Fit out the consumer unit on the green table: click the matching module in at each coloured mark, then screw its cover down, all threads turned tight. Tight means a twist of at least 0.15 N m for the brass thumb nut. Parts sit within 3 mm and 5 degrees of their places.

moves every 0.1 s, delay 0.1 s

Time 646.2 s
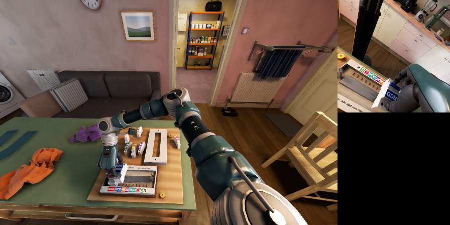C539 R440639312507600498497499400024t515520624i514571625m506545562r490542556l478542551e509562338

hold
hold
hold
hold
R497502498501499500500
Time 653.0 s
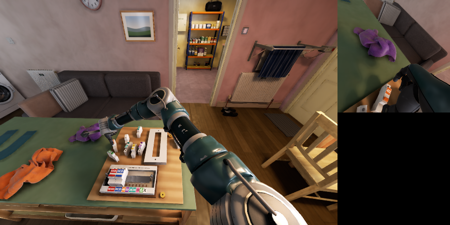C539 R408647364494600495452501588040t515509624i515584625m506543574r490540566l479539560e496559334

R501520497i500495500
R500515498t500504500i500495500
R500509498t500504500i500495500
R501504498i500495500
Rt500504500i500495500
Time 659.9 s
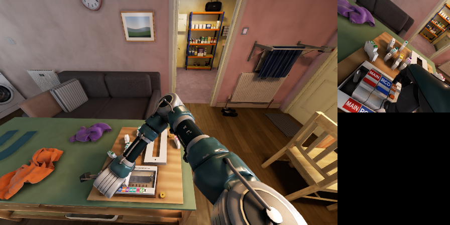C539 R445651313493600500501500600030t515515625i515575625m506545563r490543556l478542551e503565336

R503474513500502500500m500500506r500497504l501497504
R507473526500504500500m500500506r500497504l501498505
R510481539500506499500m500500505r500498504
R512489546500507499500r500500502
R512496550499507500500t500501500r500500502l500500502e530491505
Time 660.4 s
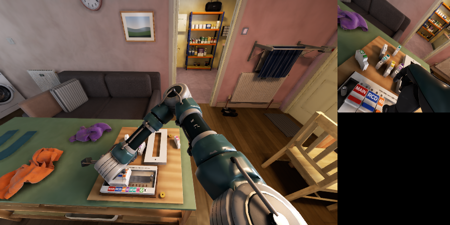C539 R447640323493600500506500600040t515509625i515583625m506544572r490539563l479539558e511557339

R512498551500507500500m500500501
R512501550500507500500r500500502
R512504546500507500500r500501501
R510509539500506500500r500501501
R507513530500504500500
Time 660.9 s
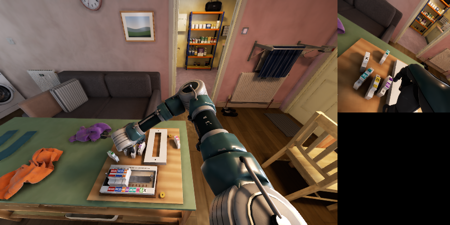C539 R453640349493600499519502598039t515510625i515583625m506544574r490540565l478539560e524555341

R504516518
R502516509501501500500e497508500
R501511502e497505500
Re499502500
hold
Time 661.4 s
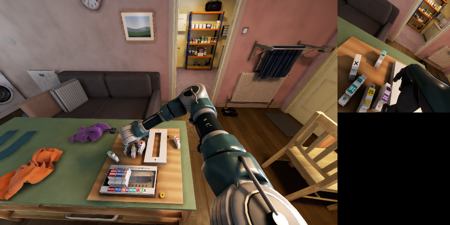C539 R455647358493600500522502597039t515510625i515583625m506544574r490540566l478539560e525559341

hold
hold
R500508498t500502500i500497500
R499516498500501500500t500504500i500495500
R500519499
R499514499t500504500i500495500
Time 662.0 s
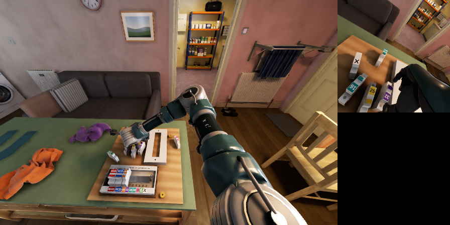C539 R455651358493600500523502597036t515511625i515581625m506544574r490540566l478539560e524561341

R500509498t500503500i500495500e497503500
R500504498t500504500i500495500
Rt500504500i500494500
Rt500504500i500499500
Rt500504500
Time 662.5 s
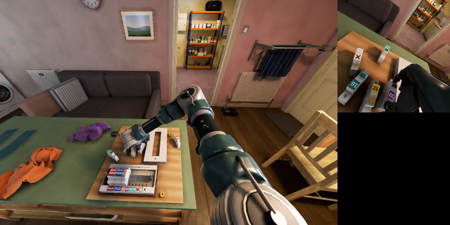C539 R455653358493600500523502597027t515517625i515574626m506544574r490540566l478539560e523561341

Ri501495499
R500498499t501512498i502485497m500500498r500500498l501500498
R500488499t502520495i503477494m500500497r500500497
R499476499t502523494i502477494m500500497r500500497l501500497
R499462498t502524494i502477494m500500497r500500497
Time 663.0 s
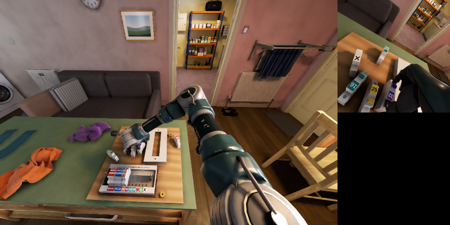C539 R455650358493600500523502597023t515520624i516571625m506544572r490540564l479539558e524560340

R500455497m500500497r500500497l501500497e512478500
R499454494500495501500i504476493m500500497r500500497e515476499
R499460491500489500500m500500497r500500497l500500498e516477498
R499472488500479500500m500500497r500500497l500500498e523485498
R498482486501471500500e528491498
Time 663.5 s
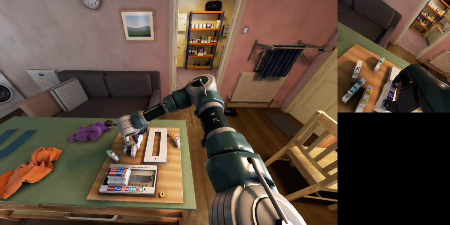C539 R455630356493600499513502599023t515520624i515571625m507544567r490540559l479539554e530549340

R499490484501466500500m500500497r500501498l500501498e530494497
R499493483500465500500e530496496
R498494483500465500500e528497495
R498496483500465500500m500501498r499501499l500501499e526498495
R498497483500465500500e528506496
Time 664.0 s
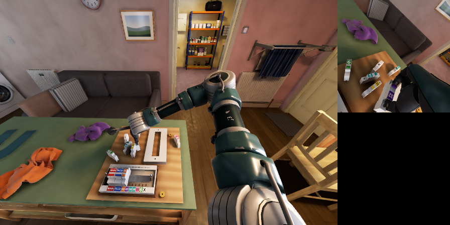C539 R454625348494600496455501589023t515520624i515571625m507544564r491541557l479540552e544545339

R499497482500465500500e526509496
R499499482500465500500r500502499l500501499
R498499482500465500500e514503496
R498499483500465500500e510504497
R499500482500465500500e505503499
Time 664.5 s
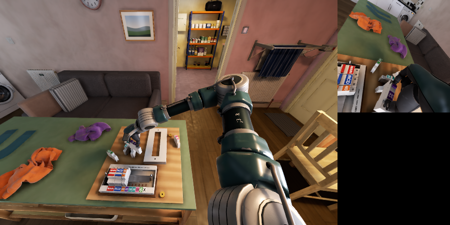C539 R453624340497600493412501547023t515520624i515571625m507545562r490543556l478542551e554547337

R498499483500465501500e500499500
R498499482501465501500
R498500482501465500500
R498499481500465500500
R498500480500464500500
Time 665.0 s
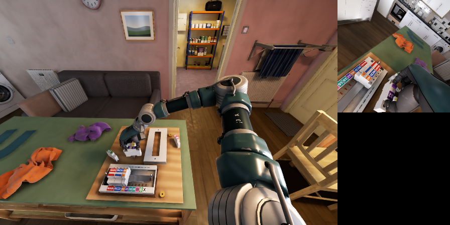C539 R452624331501600492401500487023t515520624i515571625m507545562r490543556l478542551e553549337

R498500480500464500500
R498500481500465500500e480511505
R498501481500465500500e476507505
R498502481500465500500
R498503481500464500500
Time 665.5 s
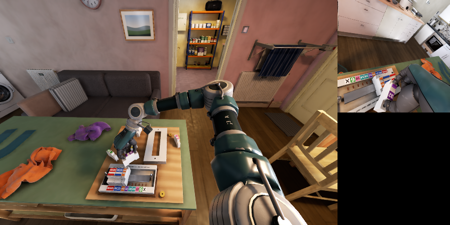C539 R452624322504600494427499432023t515520624i515571625m507545562r490543556l478542551e545554339

R498504482501465499500
R498505483501465499500e467505502
R498507484500465500500e465505501
R499510485500467500500e466506499
R499519487500476500500
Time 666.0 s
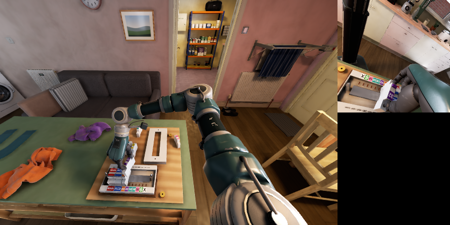C539 R451628315506600497480499402023t515520624i515571625m507545562r490543556l478542551e529559341

R500526490501487500500
R501527494
R501522497
R500512498500500499500
hold
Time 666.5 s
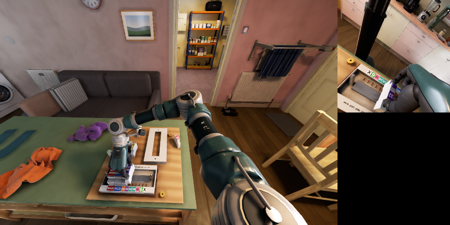C539 R451639312507600499497499400023t515520624i515571625m507545562r490543556l478542551e521565340

R499500499
hold
R500500499e499497499
R497502499500500501500
R493505499499500501500
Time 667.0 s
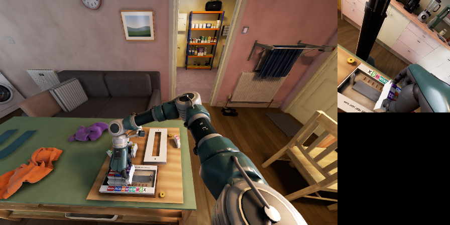C539 R451641312507600499497499400023t515520624i515571625m507545562r490543556l478542551e520567340

R494509499
R497509499
R499511499
R500511498
R500510499
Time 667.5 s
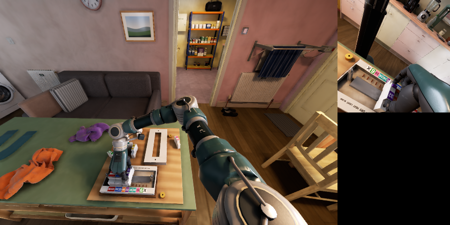C539 R449647312507600498497498400023t515520624i515571625m507545562r490543556l478542551e518570339

R500509499
R501509499
R501510498
R502511498
R503513498e498505499
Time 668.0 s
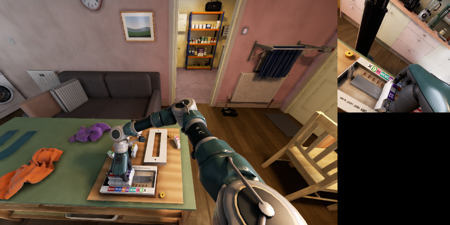C539 R449651312506600498497498400024t515520624i515571625m507545562r490543556l478542551e517573339

R503515498e498506499
R504517498e499507499
hold
R504515499
R503510500
R502503500
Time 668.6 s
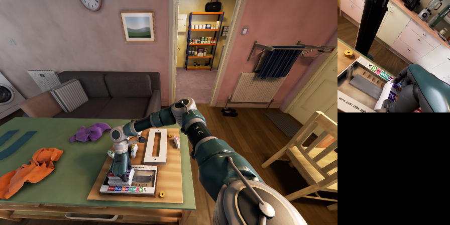C539 R448651312505600498497498400024t515518624i515570625m507545562r490543556l478542551e516572340

R501498500
R500494500
R500494500
hold
Rt502522495
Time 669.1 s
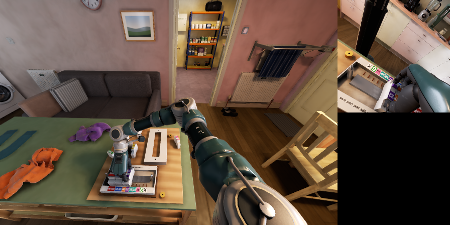C539 R449650312507600498497498400024t515520624i515571625m507545562r490543556l478542551e517572339

hold
R500496499t501517496i502482495
R500498499t501506499i501494499
R500500499t500499500i500501500
Rt500499500i500501500
Rt500498500i500502500
Rt500498500i500502500
R500499499t500495500i500506500m500499502r500499501l500499501
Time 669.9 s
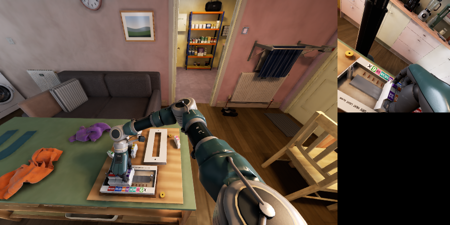C539 R449650312506600498497498400028t515517624i515574625m507545562r490543556l478542551e517572339

R500490500t500492500i500510500m500499506r500499502
R499480501500502500500t500494500i500508500m500500507r500498506l501498505e503489502
R498477505500511500500m500500506r500499504l501499504e512487503
R497481509500522500500m500500506r500497504l501499506e519488504
R496487512500530500500r500498503
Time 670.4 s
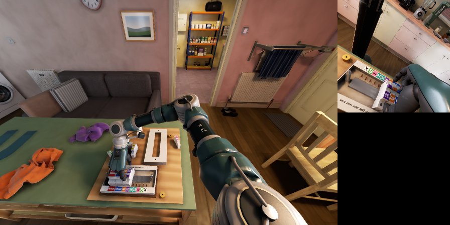C539 R448643314506600497487498401039t514510625i515583625m507544570r490541561l478540555e519569340

R495490513500534500500r500499503l500499503
R495492514500535500500m500500501r500500502
R495495514500535500500r500500502l500500501e526493500
R495497515500534500500r500501502e521489500
R495497515501534500500
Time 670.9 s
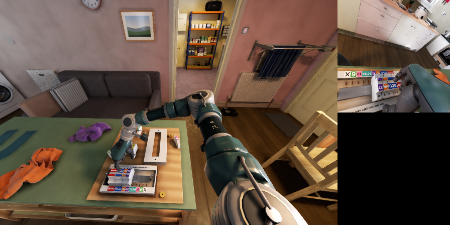C539 R445639321505600494434498425040t515509625i515584625m507544574r490539565l478539559e532565341

R495498515501535500500
R495497515500535501500
R495499514500535501500e507481499
R495499514500534500500e498472499
R495499513500531500500e493472499
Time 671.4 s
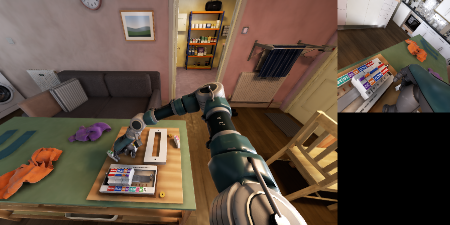C539 R443638330501600492403499477040t515509625i515584625m507544574r490540566l478539559e539557340

R496500511500529500500e497486499
R496499510500529500500e504506500
R496500512500531500500e507518501
R495499515500534500500
R494499515500536500500
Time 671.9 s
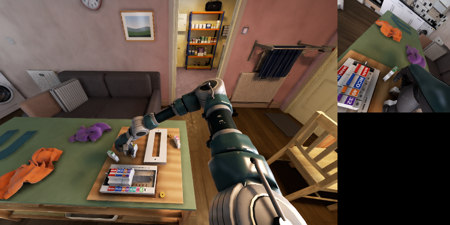C539 R441639337498600492404500529040t515509625i515584625m507544574r490540566l478539559e539553340

R493499515500536500500
R493500515501535500500e485511501
R494500515501535500500
R495500514500535500500
R495500514500535500500e474506500
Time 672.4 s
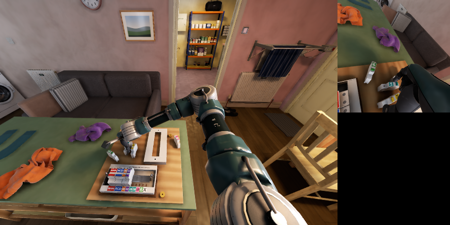C539 R438638345494600495440501580040t515509625i515584625m507544574r490540566l478539559e534560341

R495502514500535500500e470505499
R494503514501535500500
R495505514500535500500
R495506513500535500500
R495507512500535500500e466511493
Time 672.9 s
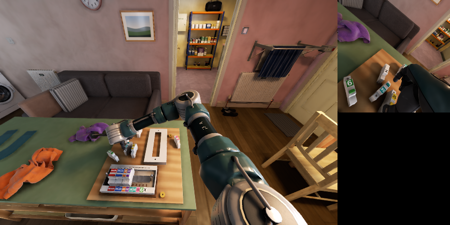C539 R435640353492600498497502600040t515509625i515584625m507544574r490540566l478539559e520565340

R496511509500528499500e471509493
R497515507500516499500
R499515504
R500507502
hold
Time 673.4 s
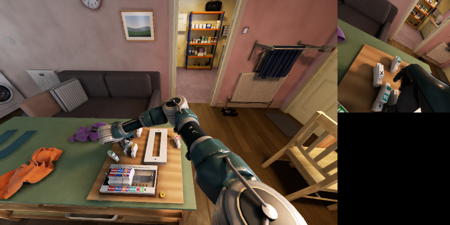C539 R434646358493600500530502595040t515509625i515584625m507544574r490540566l478539559e508570337

hold
hold
R499507499501499501500t500504500i500495500
R499515499
R500518498t500504500i500495500
R499514498t500504500i500495500
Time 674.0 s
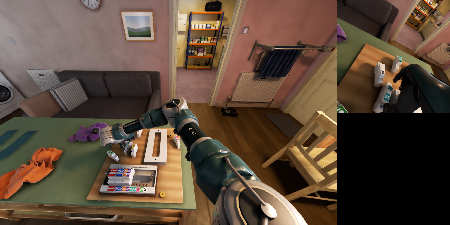C539 R433649358492600501529502596035t515512625i515580625m507544574r490540566l478539559e508572337

R500509498i500495500
R500505499t500504500i500495500
Rt500504500i500494500
Rt500504500i500494500
R500499498t500505500i500499500
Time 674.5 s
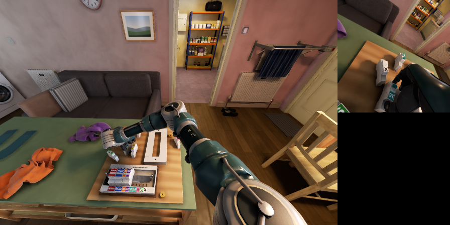C539 R433654358492600501529502596027t515517625i515573626m507544574r490540566l478539559e507574336

Rt501505499i501494499
R500497498t501514497i502485496m500500498r500500498l501500498
R500488499t502521495i503477493m500500497r500500497
R500475499t502523495i503477493m500500497l501500497e503486503
R500462499t502524494i503477493m500500497r500500497e504479504
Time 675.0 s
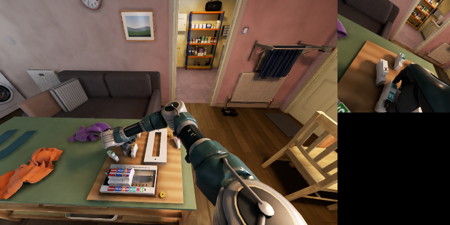C539 R433653358492600501529502596024t515519624i515571625m507544572r490540564l479539558e508574336

R500454497500499500500m500500497r500500497l500500498e506477504
R501453494500494500500m500500497r500500497l500500498e511477505
R503459491500488500500m500500497r500500497l500500498e518476506
R506472488500478500500
R506482486500470500500m500500497r500501497l500501498
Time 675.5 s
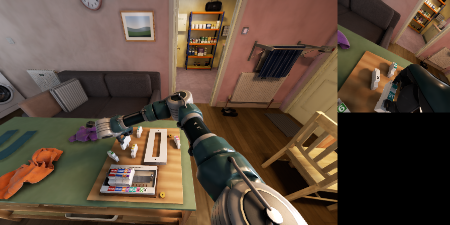C539 R434632356492600500521501598023t515519624i514571625m507544567r491540560l479540554e513562339

R507489485500466500500
R507493483500465500500e535493503
R507495483501465500500m500501498r499501499l500501498e534493501
R507496482501465500500e535494500
R508499482500465500500
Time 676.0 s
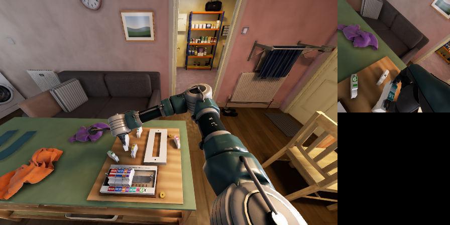C539 R437627349492600497464501593023t515519624i514571625m507544564r490541557l479541552e530558341

R508497483500465500500t501523494r500502499
R508498483500465500500
R508498482500464500500
R508499482500464500500
R508500482500465500500e512490497
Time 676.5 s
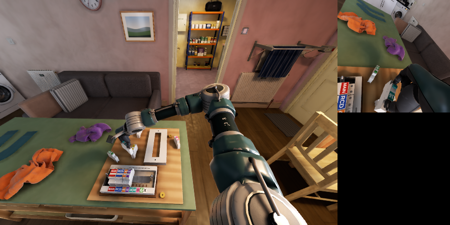C539 R441627340496600493416500555024t515519624i514571625m507545563r490543556l478541551e544557340

R507499483500465500500e507492498
R507499483501465500500
R507499482501464500500
R508500481500464500500
R508499481500464500500
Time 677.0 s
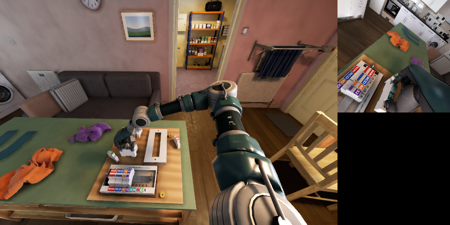C539 R445626332500600492400500496024t515519624i514571625m507545563r490543556l478541551e548555339

R508500481500464500500
R507500481500464500500
R507501481500464499500e484508503
R507501481500465499500e480506503
R507502481500465500500e478505503
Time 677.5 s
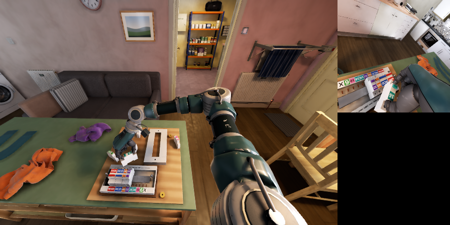C539 R450626323504600493421499438024t515519624i514571625m507545563r490543556l478541551e544561340

R507504482500464500500
R507505483501464500500
R507507483500465500500
R506511485500467500500
R506519487500476499500e479509499
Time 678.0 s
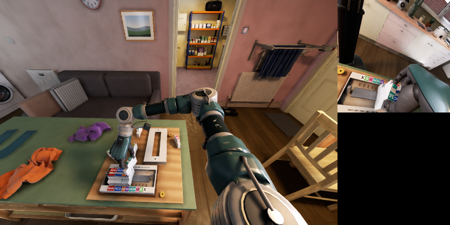C539 R453627315506600497473499404024t515519624i514571625m507545563r490543556l478541551e533562341

R504525490501486499500e486508499
R503527494
R502524497
R500512499
R500504499500500500500
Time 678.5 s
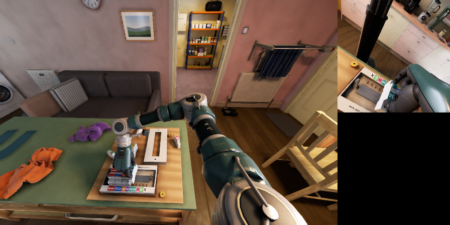C539 R456639312507600499496499400024t515519624i514571625m507545563r490543556l478541551e526568340

hold
hold
R497502498
R494505499500499500500
R494508499
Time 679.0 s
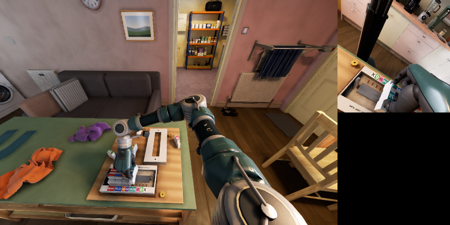C539 R455641312507600499496499400024t515519624i514571625m507545563r490543556l478541551e526569340

R497510499
R499511498500500500500
R500511499
R500510499
R500509499
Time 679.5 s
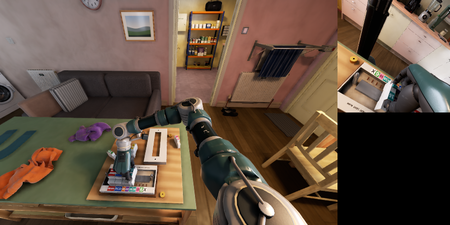C539 R454646312507600498497498400024t515519624i514571625m507545563r490543556l478541551e523572340

R501509498
R502510498e498502499
R502511498
R502513498
R503515498
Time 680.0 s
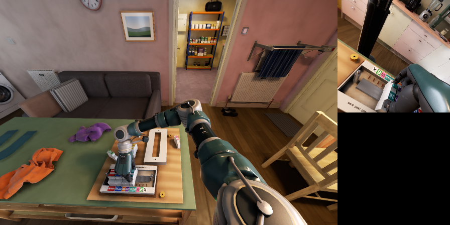C539 R453650312507600498497498400024t515519624i514570625m507545563r490543556l478541551e522574340

R504516498
R504516498
R504515499
R503509499
R502503500
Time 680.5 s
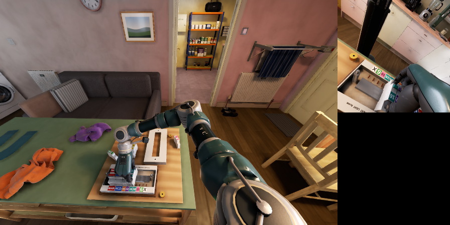C539 R453651312506600499497499400024t514518624i515569624m507545563r490543556l478541551e522575340

R501498500
R500494500
R500494500
hold
R500495499
